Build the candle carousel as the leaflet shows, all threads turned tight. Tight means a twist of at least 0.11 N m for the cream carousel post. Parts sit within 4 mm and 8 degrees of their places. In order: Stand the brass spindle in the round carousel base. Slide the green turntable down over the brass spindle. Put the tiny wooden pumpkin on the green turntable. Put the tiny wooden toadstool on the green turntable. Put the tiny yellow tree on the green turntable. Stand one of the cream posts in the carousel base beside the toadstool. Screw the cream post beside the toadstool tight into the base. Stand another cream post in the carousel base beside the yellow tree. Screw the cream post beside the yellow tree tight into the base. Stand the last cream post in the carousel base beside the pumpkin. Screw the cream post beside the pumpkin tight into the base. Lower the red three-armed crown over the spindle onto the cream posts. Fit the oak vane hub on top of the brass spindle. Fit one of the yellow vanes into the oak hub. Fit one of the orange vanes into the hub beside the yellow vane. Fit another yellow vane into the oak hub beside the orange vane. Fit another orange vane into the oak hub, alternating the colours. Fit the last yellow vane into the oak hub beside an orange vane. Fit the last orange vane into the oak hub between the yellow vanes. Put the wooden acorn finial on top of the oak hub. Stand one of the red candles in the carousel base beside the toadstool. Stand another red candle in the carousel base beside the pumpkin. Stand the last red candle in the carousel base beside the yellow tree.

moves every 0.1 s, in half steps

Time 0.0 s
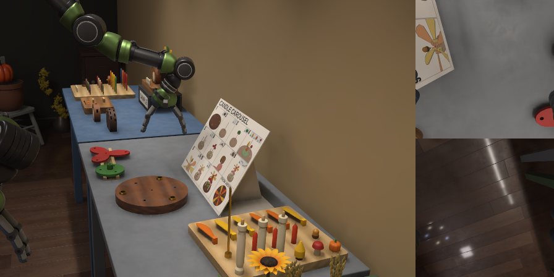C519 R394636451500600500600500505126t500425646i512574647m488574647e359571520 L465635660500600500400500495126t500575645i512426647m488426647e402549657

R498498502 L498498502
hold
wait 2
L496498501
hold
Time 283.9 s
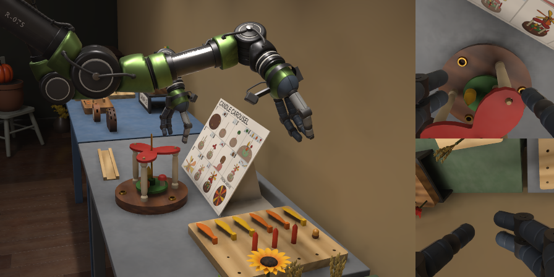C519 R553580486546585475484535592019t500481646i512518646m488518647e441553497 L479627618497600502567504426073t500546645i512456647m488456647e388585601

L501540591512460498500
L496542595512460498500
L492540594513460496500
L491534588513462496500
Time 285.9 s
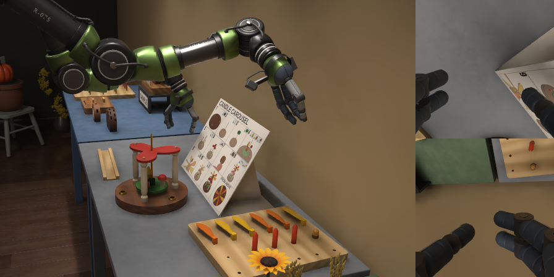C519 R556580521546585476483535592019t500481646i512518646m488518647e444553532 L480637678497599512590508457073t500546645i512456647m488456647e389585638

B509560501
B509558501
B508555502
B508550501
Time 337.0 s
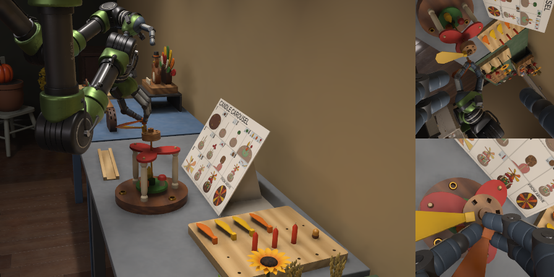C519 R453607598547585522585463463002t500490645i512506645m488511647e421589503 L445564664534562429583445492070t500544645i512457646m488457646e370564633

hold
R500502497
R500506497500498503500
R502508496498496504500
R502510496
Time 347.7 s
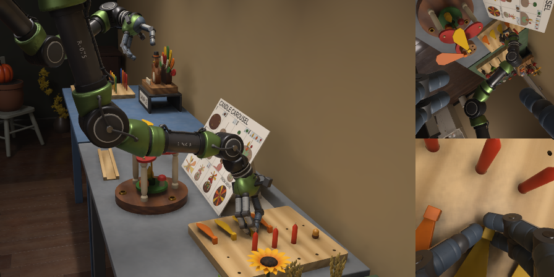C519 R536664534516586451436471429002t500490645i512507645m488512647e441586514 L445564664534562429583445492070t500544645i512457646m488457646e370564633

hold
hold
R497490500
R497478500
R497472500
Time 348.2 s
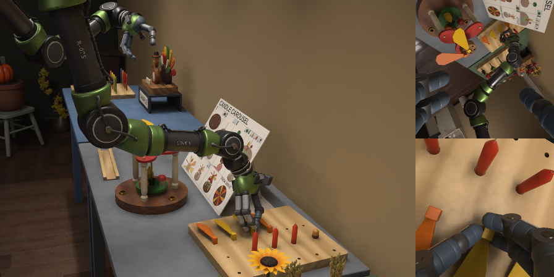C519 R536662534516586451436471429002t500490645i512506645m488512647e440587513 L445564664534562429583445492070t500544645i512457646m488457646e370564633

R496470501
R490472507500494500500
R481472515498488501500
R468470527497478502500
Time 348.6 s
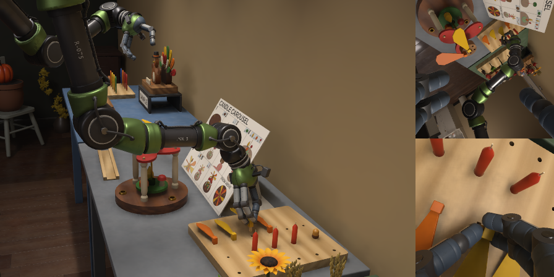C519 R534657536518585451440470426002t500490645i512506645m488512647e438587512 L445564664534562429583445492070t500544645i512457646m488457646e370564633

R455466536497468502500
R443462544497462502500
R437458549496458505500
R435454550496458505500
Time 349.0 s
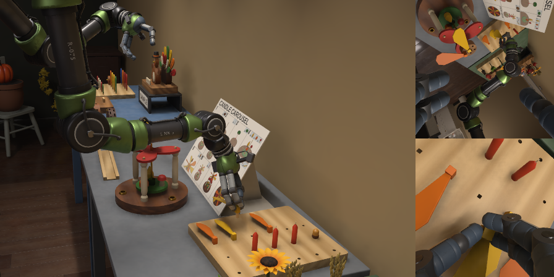C519 R524650545527585455459467415002t500490645i512506645m488512647e429588509 L445564664534562429583445492070t500544645i512457646m488457646e370564633

R435450550496456505500
R432446550496456505500
R432444550499456506500
R431442548499458506500
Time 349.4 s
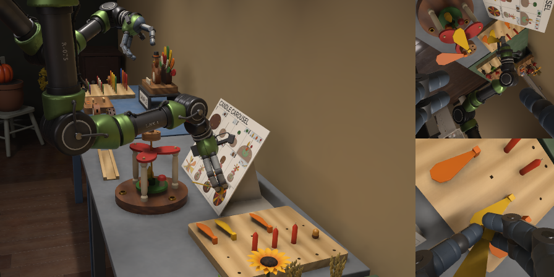C519 R512641554537585462485465407002t500490645i512506645m488512647e422589505 L445564664534562429583445492070t500544645i512457646m488457646e370564633

R433440547499458506500
R431438548498456504500
R431440548498456504500
R434440549498456504500
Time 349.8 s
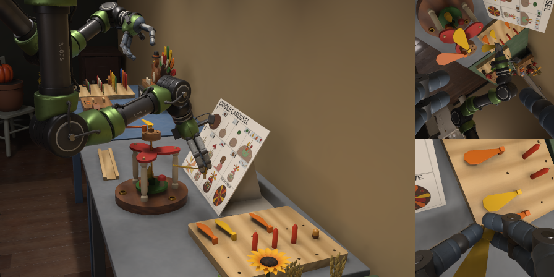C519 R500630563544585472511464408002t500490645i512506645m488512647e418589501 L445564664534562429583445492070t500544645i512457646m488457646e370564633

R434442549499458506500
R434444546499458506500
R434448546499458506500
R434452546498456504500
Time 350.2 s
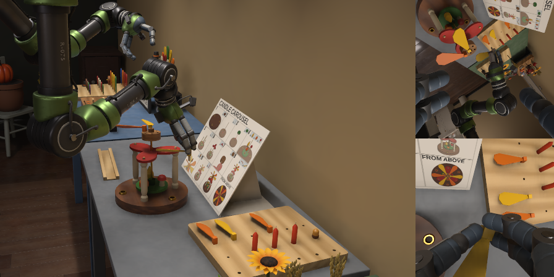C519 R488620572548586484536463414002t500490645i512506645m488512647e418589500 L445564664534562429583445492070t500544645i512457646m488457646e370564633

R436454547500456503500m500491497
R436456547500456503500
R434460546500456503500
R434464546498456504500
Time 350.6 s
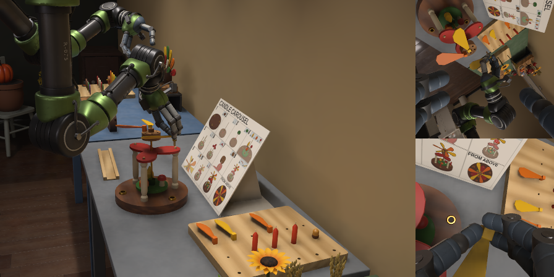C519 R477613582550587497559463428002t500490645i512506645m488512647e419589500 L445564664534562429583445492070t500544645i512457646m488457646e370564633

R434466546498456504500
R434470546500458503500
R434474546500458503500
R435478543500456503500
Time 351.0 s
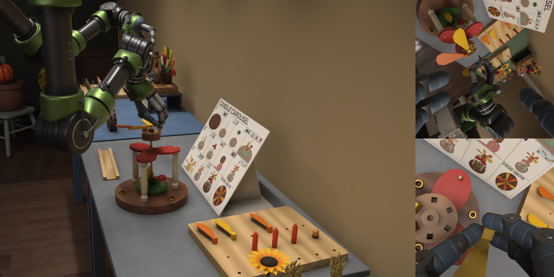C519 R465607591548587509577464447002t500490645i512506645m488512647e421589503 L445564664534562429583445492070t500544645i512457646m488457646e370564633

R437482542501458502500
R443492537501462502500
R451502532501470502500
R469504519501480502500
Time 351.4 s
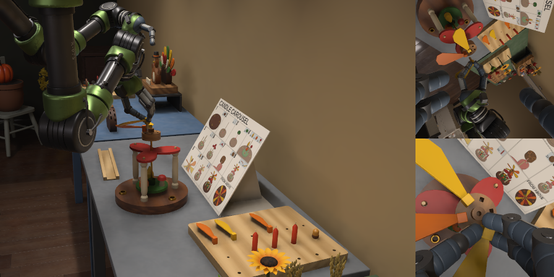C519 R455606598544588520587464465002t500490645i512506645m488512647e422589506 L445564665534562429583445492070t500544645i512457646m488457646e370564633

hold
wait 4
R499500496
hold
hold
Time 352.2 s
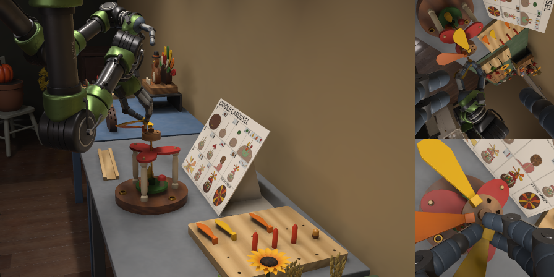C519 R454607598543588521588465467002t500490645i512506645m488512647e422589506 L445564665534562429583445492070t500544645i512457646m488457646e370564633

Rm500490496
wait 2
R500502497498500501500
R500504497497498502500
R500508497
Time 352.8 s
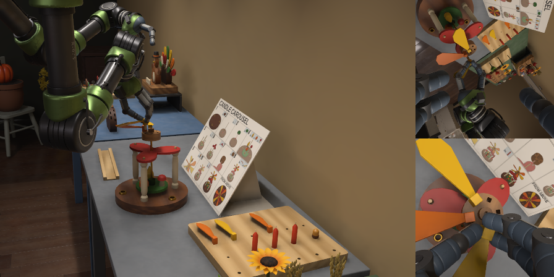C519 R454607598542588520588465468002t500490645i512506645m488511647e422589507 L445564664534562429583445492070t500544645i512457646m488457646e370564633

R500510497498498501500
R500510497
R499510496
R499510496
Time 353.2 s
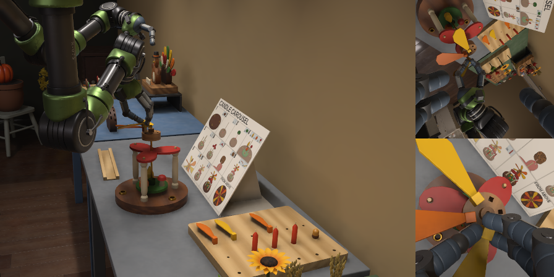C519 R454609598542589520588465469002t500490645i512506645m488511647e422589506 L445564665534562429583445492070t500544645i512457646m488457646e370564633

R499512496
R500512497
R500512497
R499510498
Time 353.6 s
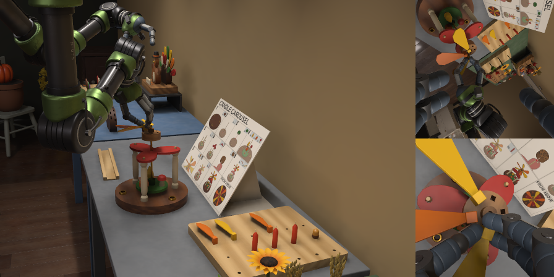C519 R455612598542589520588465469002t500490645i512506645m488511647e422589505 L445564664534562429583445492070t500544645i512457646m488457646e370564633

R498510497
R498510497
R499512496
R500508497
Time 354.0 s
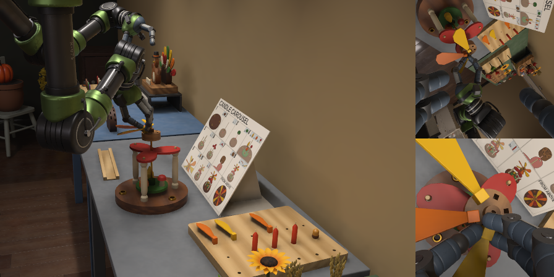C519 R454614597542589520588465469002t500490645i512506645m488511647e421589504 L445564664534562429583445492070t500544645i512457646m488457646e370564633

R500504497
hold
hold
R498500501500514500500
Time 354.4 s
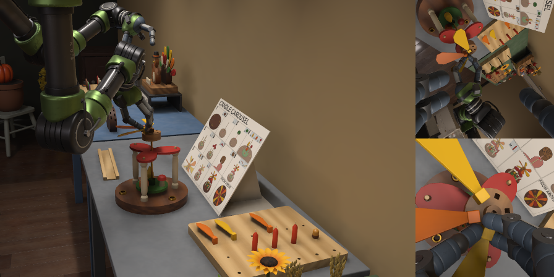C519 R455614597542589520588465468002t500490645i512506645m488511647e421589504 L445564664534562429583445492070t500544645i512457646m488457646e370564633

R496500505500526500500
R496500508500536500500
R496498508500538500500
R497498507500538500500
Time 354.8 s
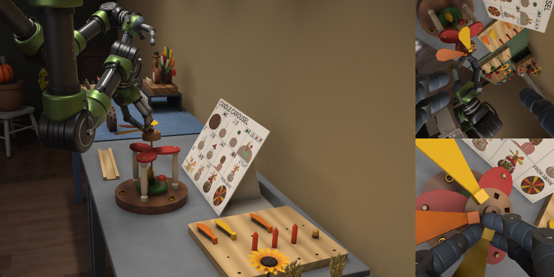C519 R454614599545589510579465450002t500490645i512506645m488511647e422589506 L445564664534562429583445492070t500544645i512457646m488457646e370564633

R497498507500538500500
R499498506504538502500
R501498504508540501500
R500498503511540502500
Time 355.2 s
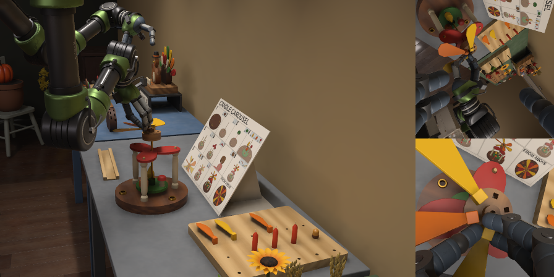C519 R454614600546589501565467432002t500490645i512506645m488511647e422589508 L445564665534562429583445492070t500544645i512457646m488457646e370564633

R500496503511538502500
R500496503507538503500
R501498504503538500500
R500498507502538499500
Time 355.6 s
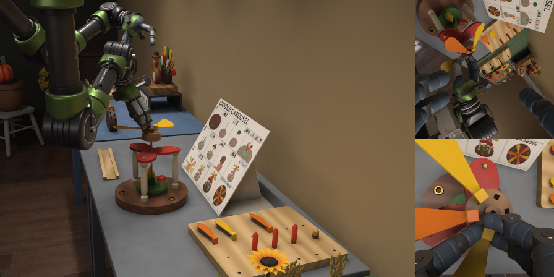C519 R454614601544589493547470417002t500490645i512506645m488511647e423589510 L445564664534562429583445492070t500544645i512457646m488457646e370564633

R501498509502538499500
R503498508500538500500
R502500506500538500500
R502498506500538500500
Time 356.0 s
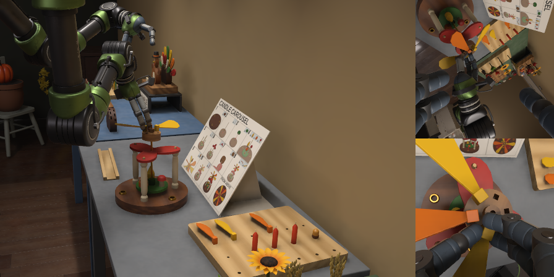C519 R455614602541589483526470408002t500490645i512506645m488511647e423588515 L445564665534562429583445492070t500544645i512457646m488457646e370564633

R503500505500536500500
R502498503500526500500
hold
hold
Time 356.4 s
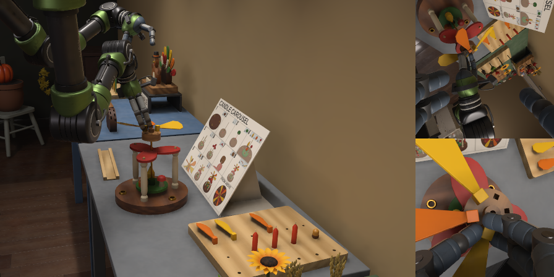C519 R455614603538589477512470405002t500490645i512506645m488511647e424588519 L445564665534562429583445492070t500544645i512457646m488457646e370564633

hold
Rt500504499
Rt500502499m500495498
Rt500500499m500501500
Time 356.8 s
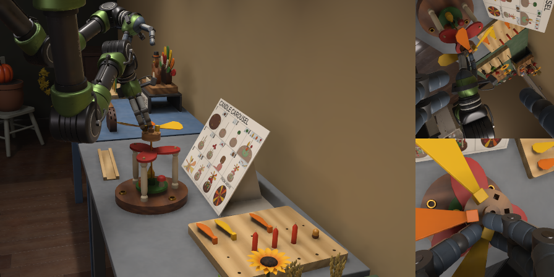C519 R455614603538589477512470405003t500489645i512506645m488511647e424588519 L445564664534562429583445492070t500544645i512457646m488457646e370564633

Rt500499500i500502500m500502500
Rt500498500i500503500m500503500
Rt500498500i500503500
hold
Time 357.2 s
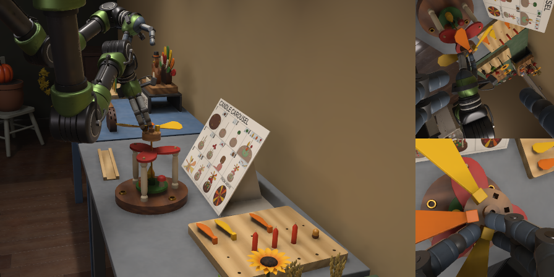C519 R455614603538589477512470405007t500487645i512509645m488514647e424588519 L445564665534562429583445492070t500544645i512457646m488457646e370564633

Rt500499500i500502501
Rt500499500i500503501
R493488500i500504501
R485474503t500498500i500504501
R487462499502504499500t500495501i500507501m500504500
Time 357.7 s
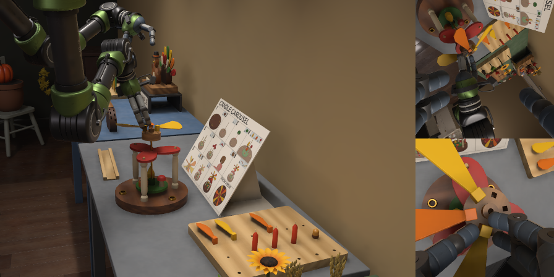C519 R454612604539589477512470405011t500486645i512512646m488515647e424588519 L445564665534562429583445492070t500544645i512457646m488457646e370564633

R504460488501508502500
R535470470501514502500t500497500
R569484452503520500500m500501500
R594502439502526499500
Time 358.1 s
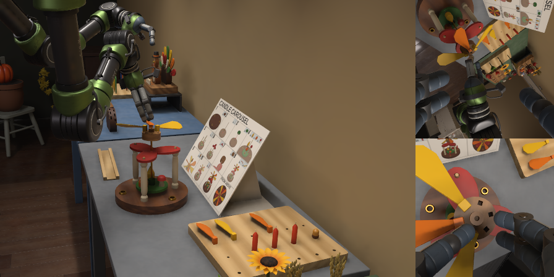C519 R459606600536590475505472404019t500481645i512518647m488518647e424588519 L445564665534561429583445492070t500544645i512457646m488457646e370564633

R604518432500528497500
R607530433500526497500
R602540433500526497500
R601548435499524496500
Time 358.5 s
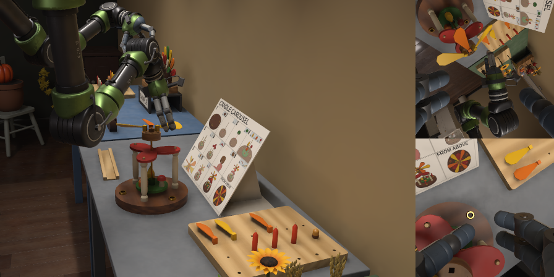C519 R477611588532590470489472405019t500481645i512518647m488518647e426588514 L445564664534562429583445492070t500544645i512457646m488457646e370564633

R599554436498524497500
R596560435498524497500
R593562435498524497500
R589566435498522494500
